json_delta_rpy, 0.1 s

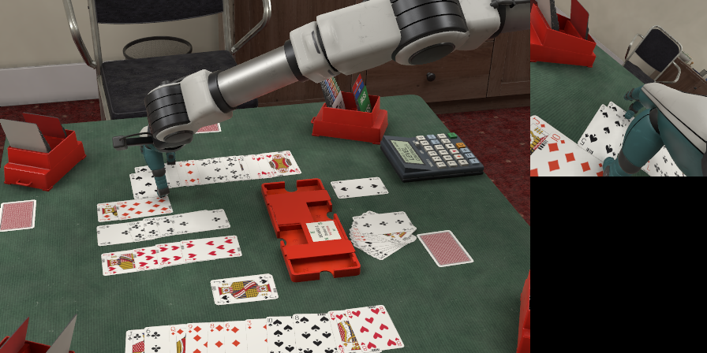R 1050 -243 14, 0 -14 -99, 10 -99 14, 90, tips 15 8 118, 23 127 113, 4 99 126, -10 40 66. Camera 1094 1007 735, -16 -85 -50, -98 19 0

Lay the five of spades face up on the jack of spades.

{"arm": {"position": {"x": -0.4, "y": -2.6, "z": -0.1}, "grip": 0.93}}
